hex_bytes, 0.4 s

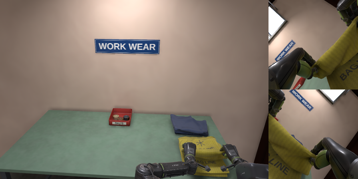R 589 863 1053, 3 63 78, -14 -77 63, 3, tips 14 30 124, 22 47 125, 4 48 126, -13 48 122, -27 49 109. L 372 862 1065, 4 63 77, -29 75 -60, 3, tips 18 -31 124, 21 -49 125, 4 -47 126, -13 -47 122, -27 -49 109. Base. Camera 994, 0 37 93, 100 0 0

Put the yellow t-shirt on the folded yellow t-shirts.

8506857BC800800800FFF80080080080080080080080080080080080080080080085B9807BE7EB7FE80AFFF800800800800800800800800800800800800800800800800800800
